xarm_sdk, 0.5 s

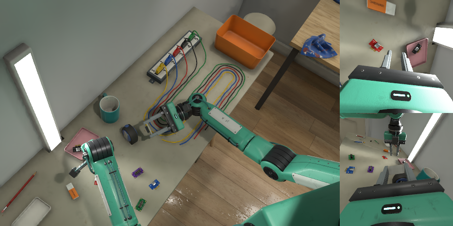R 610 193 124, -17 97 -17, 84 23 49, 44. L 565 424 53, 24 13 -96, 92 29 27, 28. Camera 74 443 1219, 45 -27 -85, -32 -94 13
right.set_servo_cartesian([610.5, 193.4, 123.7, 108.9, -58.5, 173.7])
right.set_gripper_position(339)
left.set_servo_cartesian([565.1, 423.9, 53.2, 164.4, -3.1, 108.3])
left.set_gripper_position(216)

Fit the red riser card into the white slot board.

right.set_servo_cartesian([610.5, 193.4, 123.7, 108.8, -58.5, 173.7])
right.set_gripper_position(262)
left.set_servo_cartesian([521.5, 410.8, 52.0, 173.5, -21.9, 79.0])
